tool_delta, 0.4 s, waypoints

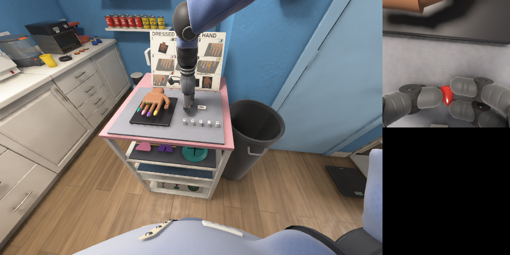R -15 417 515, 0 100 0, 9 0 100, 8, tips 0 -16 158, 15 14 159, -15 15 159. Camera 431, 0 74 67, 100 0 0

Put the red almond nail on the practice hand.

R500500494500500500495t500502499i500497499m500498500
